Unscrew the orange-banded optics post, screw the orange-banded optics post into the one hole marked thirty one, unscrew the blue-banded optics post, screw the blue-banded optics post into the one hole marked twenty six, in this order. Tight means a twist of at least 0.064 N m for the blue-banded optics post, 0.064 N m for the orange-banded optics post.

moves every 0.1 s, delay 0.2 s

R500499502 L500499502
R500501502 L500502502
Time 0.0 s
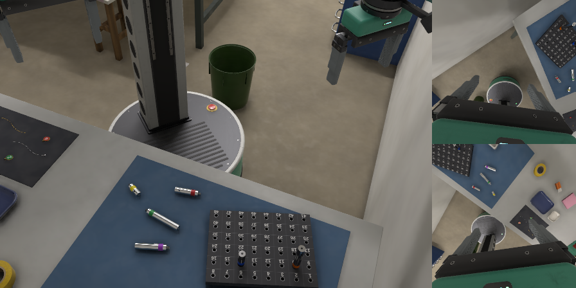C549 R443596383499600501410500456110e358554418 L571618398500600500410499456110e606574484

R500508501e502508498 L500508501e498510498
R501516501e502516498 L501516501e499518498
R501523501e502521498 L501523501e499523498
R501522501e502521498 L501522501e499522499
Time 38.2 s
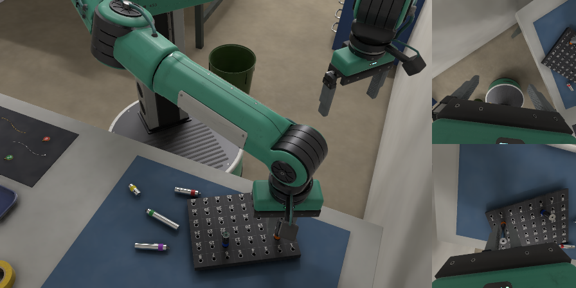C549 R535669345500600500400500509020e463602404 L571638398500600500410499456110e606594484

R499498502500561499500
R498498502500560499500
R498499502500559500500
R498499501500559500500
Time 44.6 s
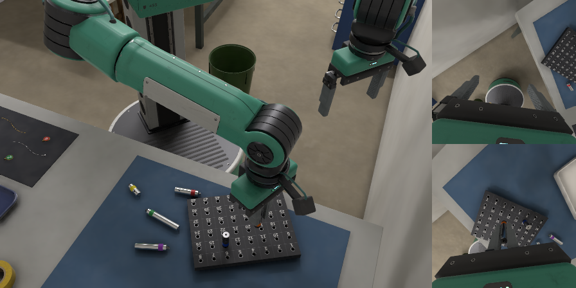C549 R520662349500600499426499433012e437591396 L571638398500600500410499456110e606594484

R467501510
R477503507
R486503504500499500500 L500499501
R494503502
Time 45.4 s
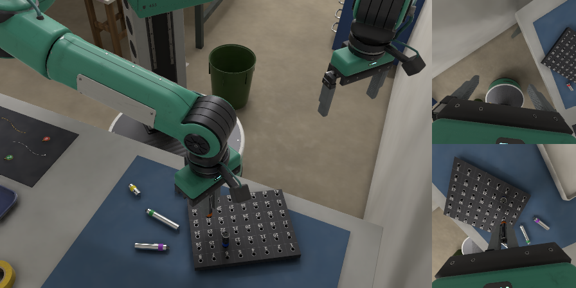C549 R502664354500600500427500432012e419589394 L571638398500600500410499456110e606594484

hold
hold
R501499501
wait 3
R500503500501500500500
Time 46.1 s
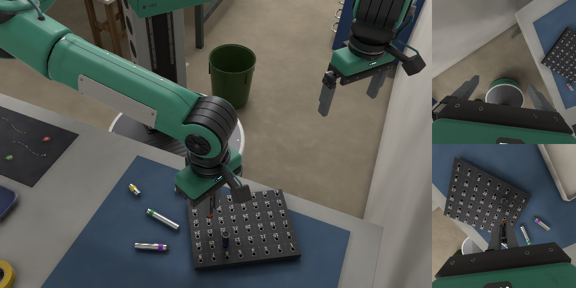C549 R503664354500600500427500432012e420589394 L571638398500600500410499456110e606594484

R500506500
R500507500
R499506501
R499504501
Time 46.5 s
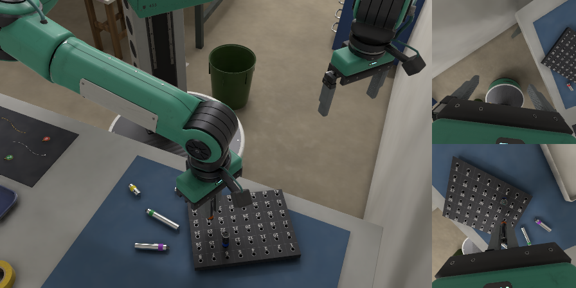C549 R503666353500600501427500432012e420591394 L571638398500600500410499456110e606594484

R499502501
R500501501
hold
hold
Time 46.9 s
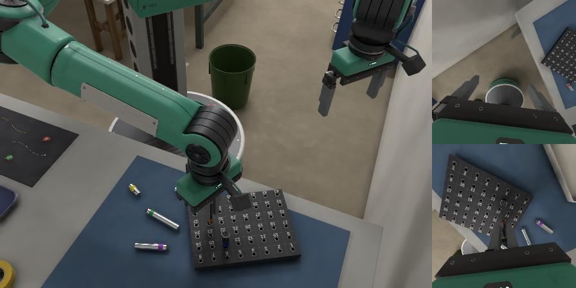C549 R503668353500600501427500432012e421592394 L571638398500600500410499456110e606594484

hold
R499500501
R498501501
R498502501
R500501501
R500501501500500501500
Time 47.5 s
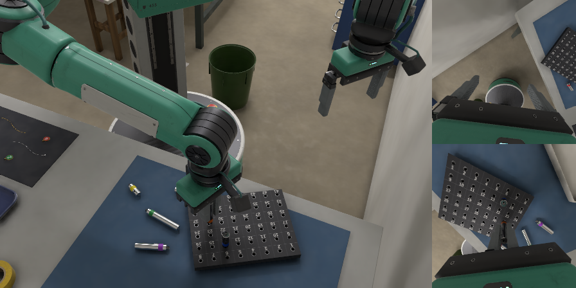C549 R502669353500600500427500432012e420592394 L571638398500600500410499456110e606594484

hold
hold
R499501501500524500500
R499500501500548500500e507497500
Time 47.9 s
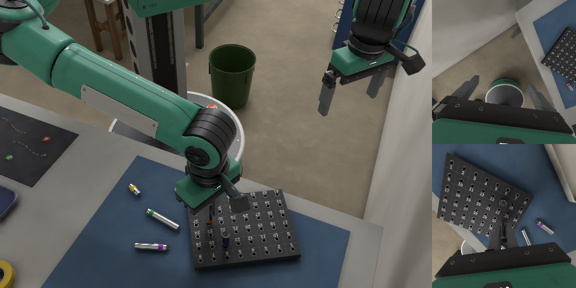C549 R502669353500600500427500432012e420592394 L571638398500600500410499456110e606594484

R499500501501558501500
R499500501501559500500
R499500501500559500500e506495501
R499500501500558500500
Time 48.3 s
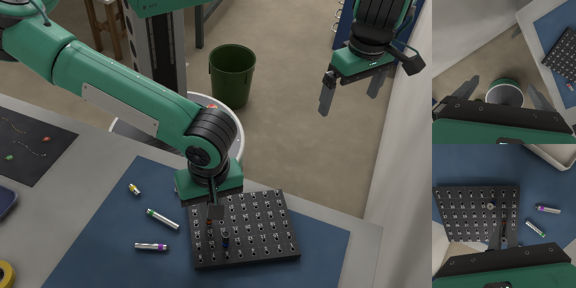C549 R502669353500600500400500492012e421590394 L571638398500600500410499456110e606594484

R499500501501558500500
R499500501501557500500
R499500501500559500500e508495501
R499500501500558500500
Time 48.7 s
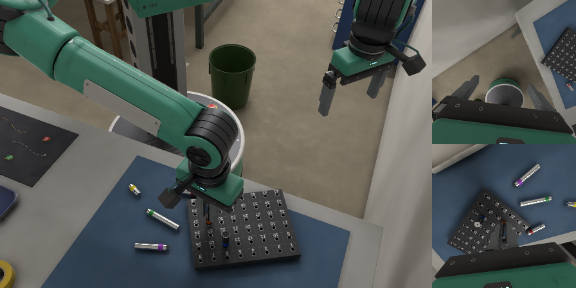C549 R503669353499600501429499571012e423588394 L571638398500600500410499456110e606594484

R499500502500557500500
R499500502500557500500e507494502
R499500502500558500500
R499500502500558500500
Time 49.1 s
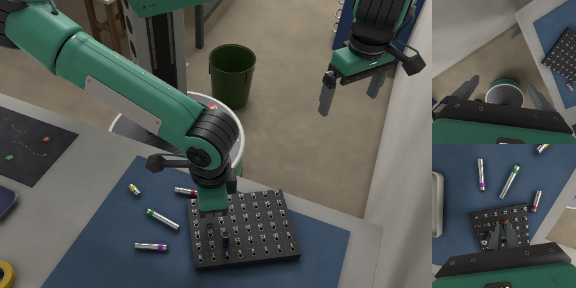C549 R503669353499600501508499600012e425584395 L571638398500600500410499456110e606594484

R499500502500558500500e503502500
R499500502500559500500
R499500502500558500500
R499500502500557500500e501506499
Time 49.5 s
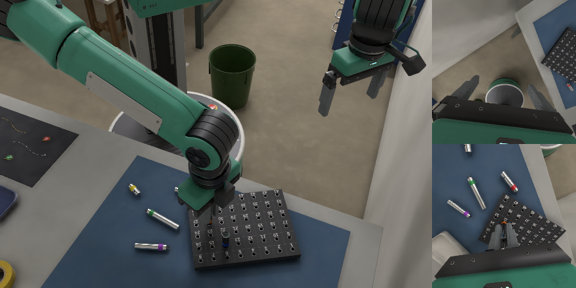C549 R502669353499600501582500558012e426582396 L571638398500600500410499456110e606594484

R499500502500557500500
R499500503500558500500
R500500503500557500500e502505499
R500500502500558500500
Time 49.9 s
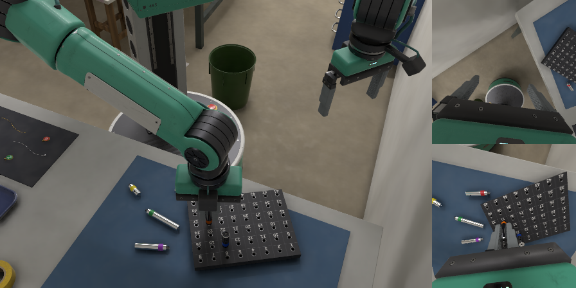C549 R502669353500600501597501476012e426581396 L571638398500600500410499456110e606594484

R500500502500558500500
R500500502500558500500e503505499
R500500502500557500500
R500500502500554500500
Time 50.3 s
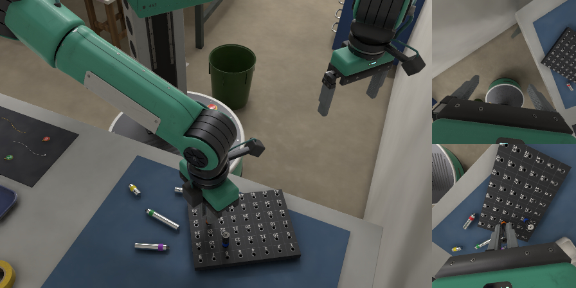C549 R502669353500600501544501410012e425582396 L571638398500600500410499456110e606594484

R500500502500534500500
R500500502500512500500
R500500502500502500500
hold
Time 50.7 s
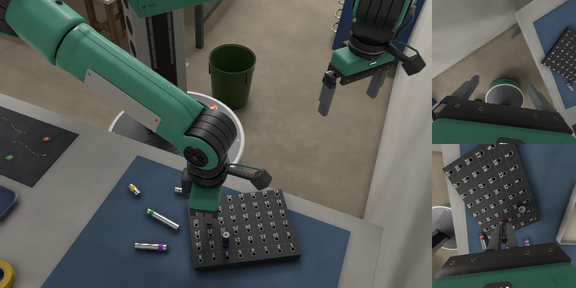C549 R502669353500600501483501401012e426580396 L571638398500600500410499456110e606594484

R500500502500499500510
R500500501500499500508
hold
R500498501
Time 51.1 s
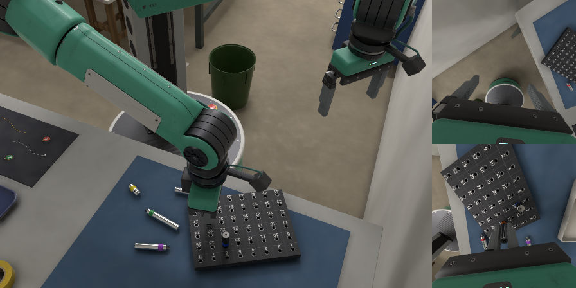C549 R502670353500600501483501401022e426580396 L571638398500600500410499456110e606594484

R500498501500496500500
R500498501500475500500
R499499501500453500500
R499499501500443500500
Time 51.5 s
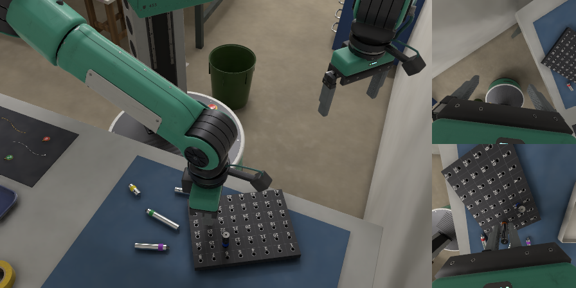C549 R502670353500600501489501401020e426581396 L571638398500600500410499456110e606594484

R499499501500442500500
R500498501500440500500
R499498501500440499500
R499499500500440499500
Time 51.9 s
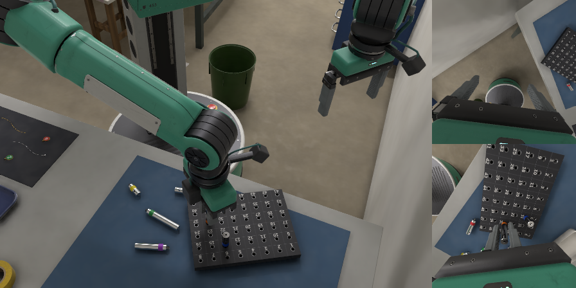C549 R502669353500600501567501426020e424585395 L571638398500600500410499456110e606594484

R499499500499441500500e502507499
R500500501499441500500
R500499502500440500500
R499499501500441500500
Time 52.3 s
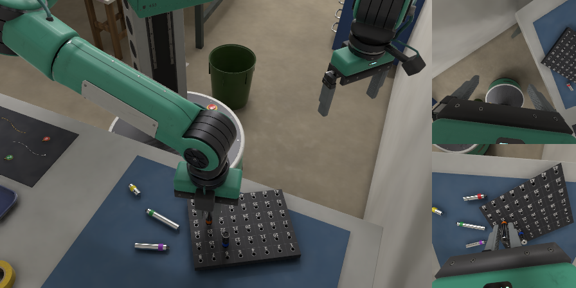C549 R502669353500600501600500506020e422588394 L571638398500600500410500456110e606594484

R499499501500441500500
R500499501500441500500
R500499501500440500500e502505500
R499499501500441499500
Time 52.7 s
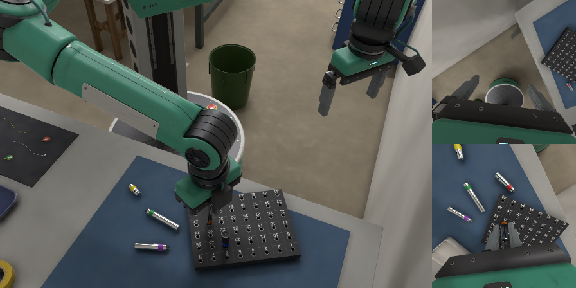C549 R502669353499600501558499581020e421592394 L571638398500600500410499456110e606594484

R499499501500441499500
R499499501500441500500
R500499501500440500500
R500499501500440500500
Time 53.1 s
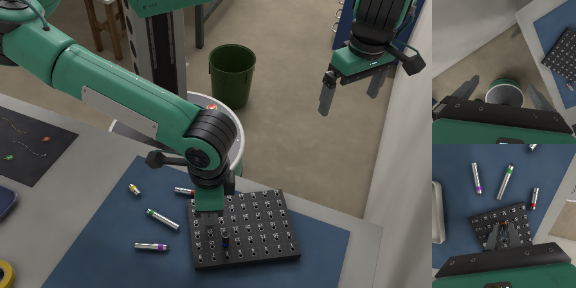C549 R502669353500600501475499597020e420594394 L571638398500600500410499456110e606594484

R500499501500441500500e503504500
R500499501500440500500
R500499501500440500500
R499500501500441500500
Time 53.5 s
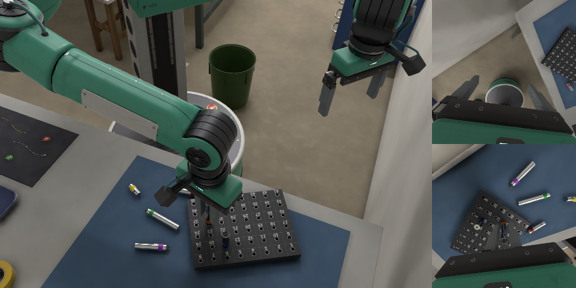C549 R502669353499600501409499540020e420595393 L571638398500600500410499456110e606594484

R499500501500441500500
R500499501500441500500
R500499501500444500480e504502500
R500499501500466500500
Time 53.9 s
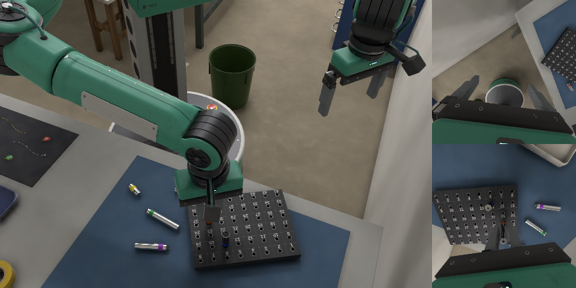C549 R502669353499600501411500454020e419598393 L571638398500600500410499456110e606594484

R499498501
hold
R499498501500504500500
R499498501500525500500
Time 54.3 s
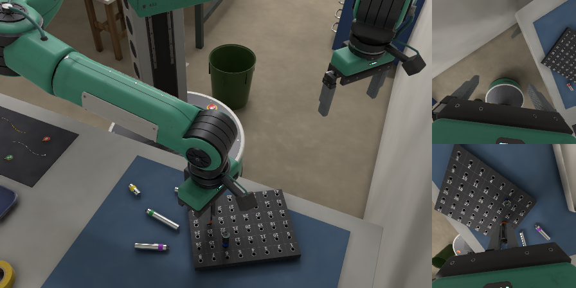C549 R502669353499600501437500422012e419597393 L571638398500600500410499456110e606593484

R499498501500547500500
R499498501500558500500
R499498501500560500500
R499498501500560500500e506497500
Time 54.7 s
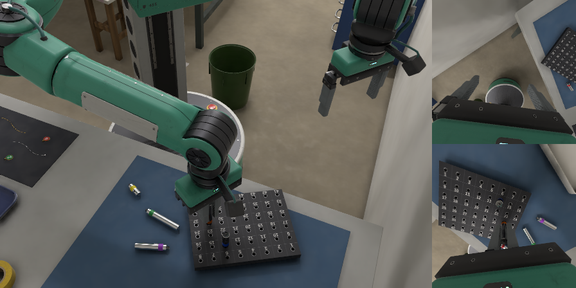C549 R502669353500600501409500459012e419597393 L571638398500600500410499456110e606593484

R499498501500560500500
R499498501500560501500
R499498501500560501500
R499498501500560500500e507495500
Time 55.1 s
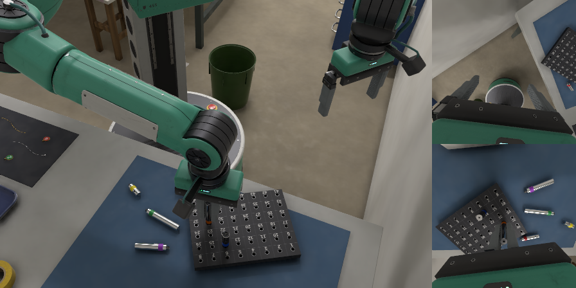C549 R503670353500600501411499546012e420595393 L571638398500600500410499456110e606594484

R499498501500560501500
R499498501500560501500
R498498501500560500500
R498498501500559500500
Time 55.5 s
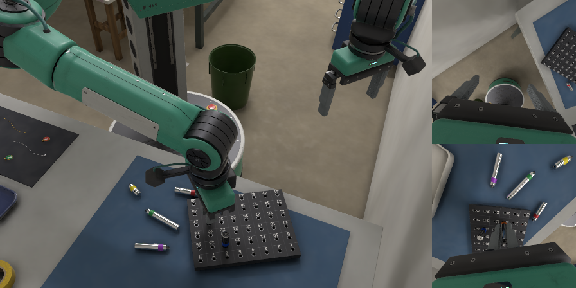C549 R503670353500600501481499598012e421593394 L571638398500600500410499456110e606594484

R499498501500560501500e507495501
R499498501500560501500
R499498501500560500500
R499498502501559500500e506495501
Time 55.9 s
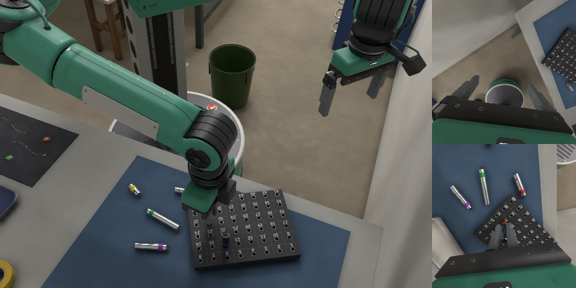C549 R503670353500600501565499576012e421591394 L571638398500600500410499456110e606594484

R499498502501560500500
R499498502500561500500
R499498502501560500500
R499498502501560500500
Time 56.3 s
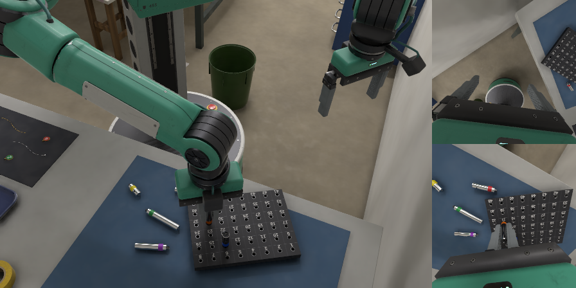C549 R502670353500600501600500497012e422588394 L571638398500600500410499456110e606594484

R499498501500560500500e507493502
R500498501500559500500
R500498501500560500500
R500498501500560500500
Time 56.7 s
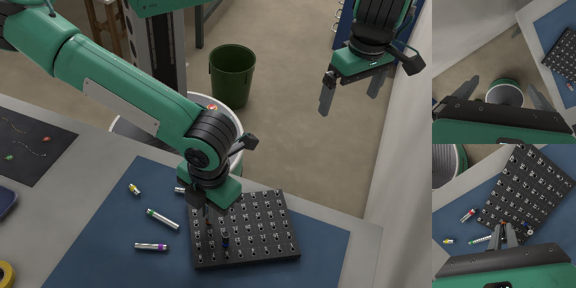C549 R502670353500600501560501420012e424584395 L571638398500600500410499456110e606594484

R500498501500555500500e508492503
R500498501500535500500
R500498501500513500500
hold
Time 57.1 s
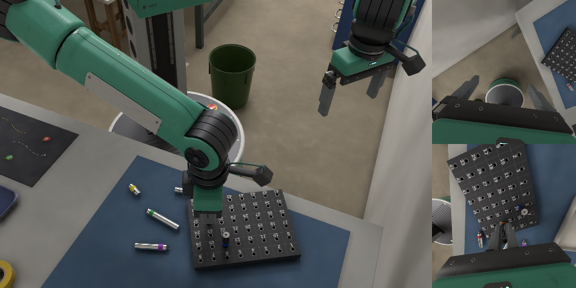C549 R502670353500600501482501402012e426581396 L571638398500600500410499456110e606594484

hold
R500498501500500500510
R500498501500500500508
hold
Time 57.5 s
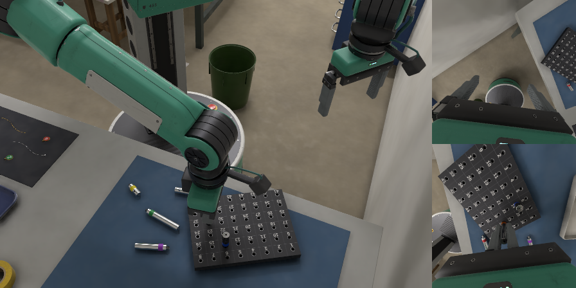C549 R502670353499600501477501403012e426581396 L571638398500600500410499456110e606594484

R499499501
R499499501500495500500
R499499501500475500500
R499499501500453500500
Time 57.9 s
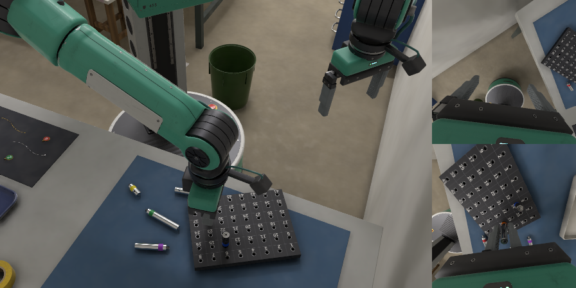C549 R502670353499600501478501402020e426581396 L571638398500600500410499456110e606594484

R499499501500443499500
R499500501500440499500
R499500501500441500500
R500499501500440500500
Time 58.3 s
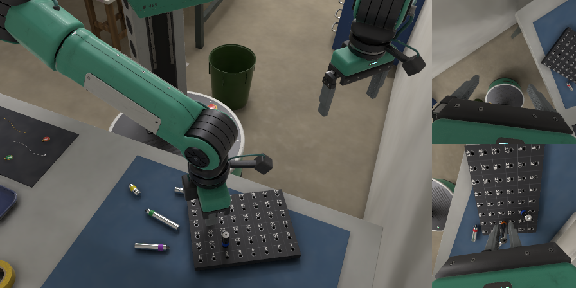C549 R502669353500600501545501411020e424585395 L571638398500600500410499456110e606594484

R500499501499439500500e501508499
R499499501499440500500
R500499501500440500500
R500499501500441500500
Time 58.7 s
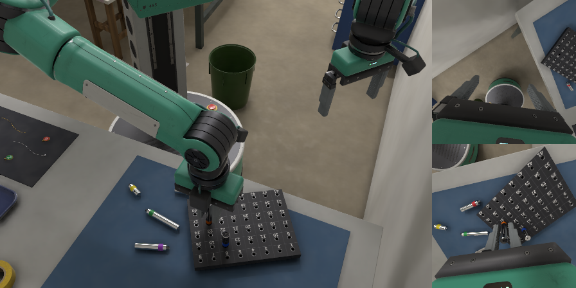C549 R502670353500600501598501480020e423588394 L571638398500600500410499456110e606594484

R499499501500440500500
R499499502500440499500
R499499501500440499500e502505499
R500499501500440500500
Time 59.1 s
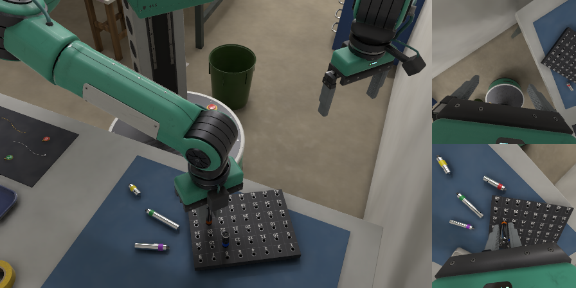C549 R502669353499600501577500564020e421592394 L571638398500600500410499456110e606594484

R500498501500440500500
R499500501500441500500
R499499500500440500500
R499499501500440500500
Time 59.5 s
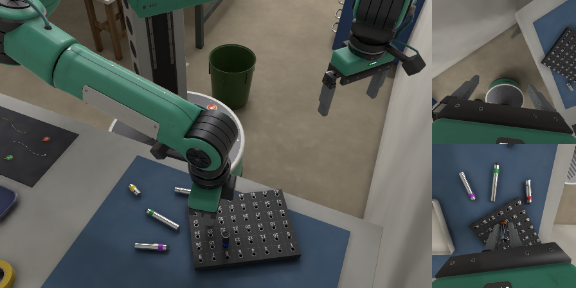C549 R502669353499600501498499600020e421593394 L571638398500600500410499456110e606594484

R500499501500441500500
R500499502500440500500e502505500
R500499501500440500500
R500499501500440500500
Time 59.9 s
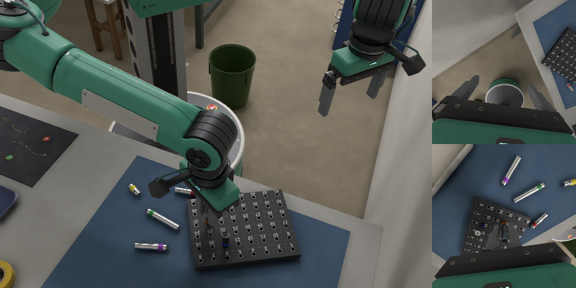C549 R502670353499600501421499561020e420596393 L571638398500600500410499456110e606594484

R500500501500441500500
R499499501500440500500e502503500
R499498501500440500500
R500498501500444500480
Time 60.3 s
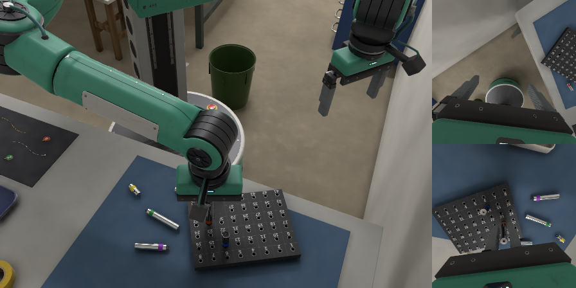C549 R502670353499600500403499476020e420597393 L571638398500600500410499456110e606594484

R500499501500465500500
R499500501500488500500
hold
R499500501500504500500
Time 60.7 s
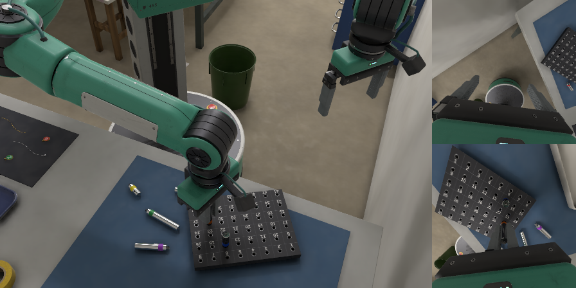C549 R502669353500600500436500423012e419598393 L571638398500600500410499456110e606594484

R499500501500525500500
R499500501500548500500
R499500501500558500500e506496500
R499500501500559500500
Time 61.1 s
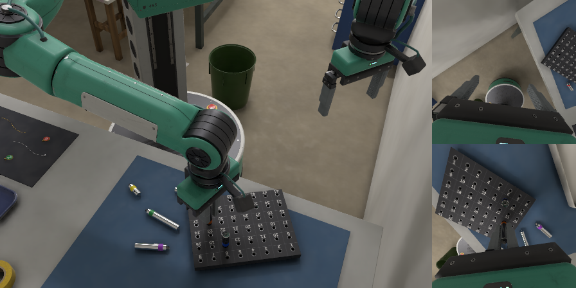C549 R502669353500600500420500441012e419598393 L571638398500600500410499456110e606594484

R499500501500559500500
R499500501500559500500
R499500501500559500500
R499500501500561500500
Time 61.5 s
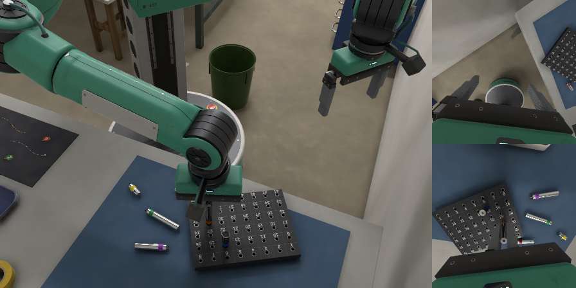C549 R502669353499600501403499525012e420596393 L571638398500600500410499456110e606594484

R499500501500560500500e507496500
R499500501500559500500
R499500501500560500500
R499499501500559500500
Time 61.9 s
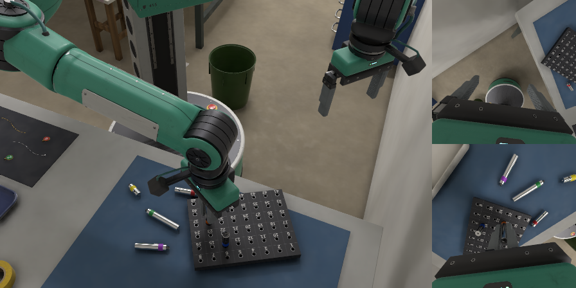C549 R503669353499600501459499591012e421594394 L571638398500600500410499456110e606594484

R499499501500560500500e507496500
R499499501500560500500
R499499501500561500500
R499499501500559500500
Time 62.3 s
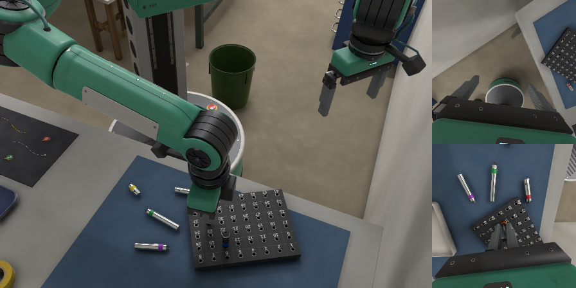C549 R503670353500600501546499589012e421591394 L571638398500600500410499456110e606594484

R499499501500560500500e506495501
R499499501500561500500
R499499501500561500500
R499499501500559500500
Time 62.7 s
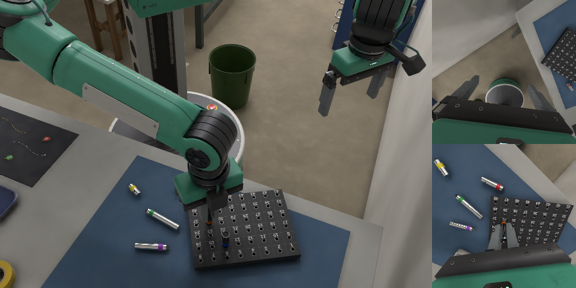C549 R502670353500600501598500519012e422589394 L571638398500600500410499456110e606594484

R500499501500559500500e508495501
R500499501500560500500
R500499501500560500500
R500499501500560500500e508493502
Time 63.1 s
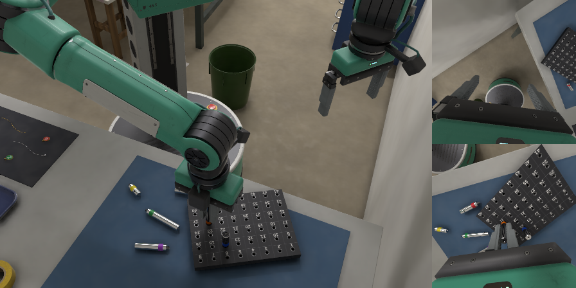C549 R502670353500600501577501436012e423586395 L571638398500600500410499456110e606594484

R500499501500560500500
R500499501500556500500
R500499501500536500500
hold
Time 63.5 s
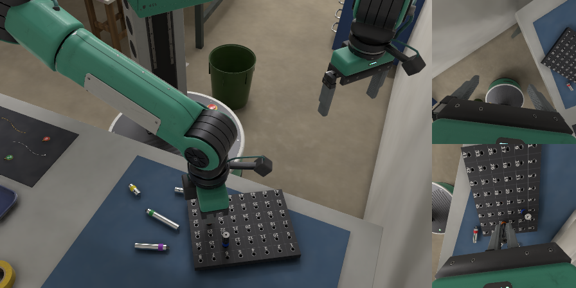C549 R502670353500600501498501400012e426582396 L571638398500600500410499456110e606594484

R500499501500502500500
hold
hold
R500499501500500500510
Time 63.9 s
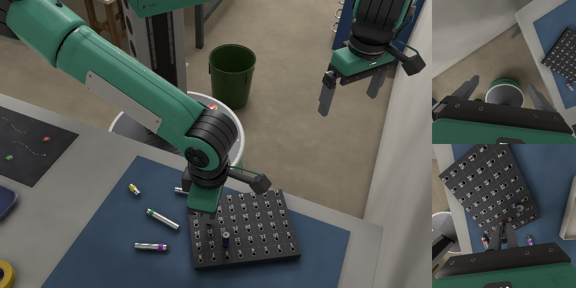C549 R502670353499600501477501403012e426581396 L571638398500600500410499456110e606594484

R500499501500500500508
hold
hold
R499499501500496500500
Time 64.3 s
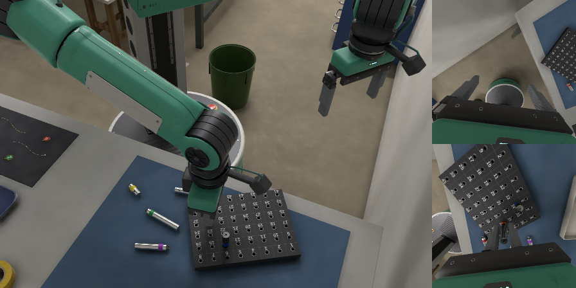C549 R503670353499600501477501403020e426581396 L571638398500600500410499456110e606594484

R499499501500475500500
R499499501500452500500
R499499501500442499500
R500499501500441499500
